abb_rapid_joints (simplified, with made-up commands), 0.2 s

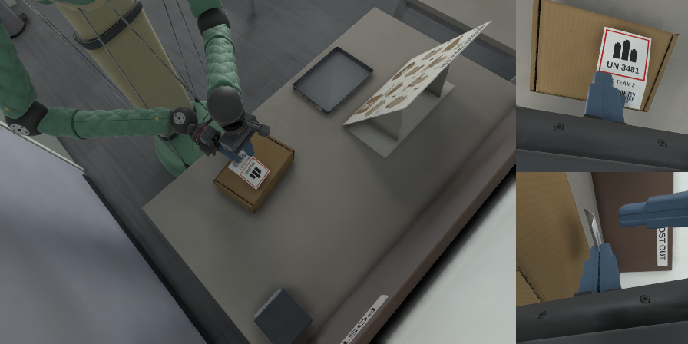R joints -12 25 -30 113 -55 -37 -16, 617 -166 145, 98 2 -21, 21 1 98, 0. L joints 17 -4 -40 99 0 -105 41, 649 -135 180, 20 0 -98, 2 -100 0, 0. Torso joints 925. Base. Camera 941 -374 929, -29 25 -93, 80 59 -9
T_ROB_R: MoveAbsJ [-11.8,24.9,-30.3,113.1,-55.4,-36.6,-16.4], v10, fine, tool0;
T_ROB_R: g_MoveTo 0.2;
T_ROB_L: MoveAbsJ [16.7,-3.9,-39.7,98.9,-0.1,-104.9,40.8], v10, fine, tool0;
T_ROB_L: g_MoveTo 0.0;
Set_torso [925.3];
Set_base [0.0,0.0,0.0];

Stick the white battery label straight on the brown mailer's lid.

T_ROB_R: MoveAbsJ [-12.6,23.2,-30.0,111.0,-59.3,-34.5,-13.6], v150, fine, tool0;
T_ROB_R: g_MoveTo 0.0;
T_ROB_L: MoveAbsJ [19.3,-6.6,-37.7,90.7,2.5,-104.3,39.7], v300, fine, tool0;
